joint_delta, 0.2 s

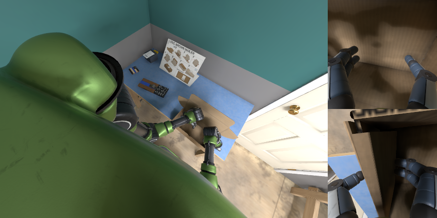R joints -24 -4 89 -40 -101 -66, 406 -164 873, 5 -5 -100, 3 100 -5, 41, tips 0 -27 131, 12 32 135, -12 32 135. L joints -26 2 86 -27 -97 -67, 446 75 881, 3 -20 -98, 4 98 -20, 105, tips 0 61 146, 12 -61 146, -12 -60 147. Torso joints 794. Base. Camera 77 38 1779, 34 28 -90, 64 -77 0

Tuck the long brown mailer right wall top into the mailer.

R502501500500499498483t500507494i500490493m500490493 L516493493525530491503t500503500i500500500m500500500 T499 B500500500
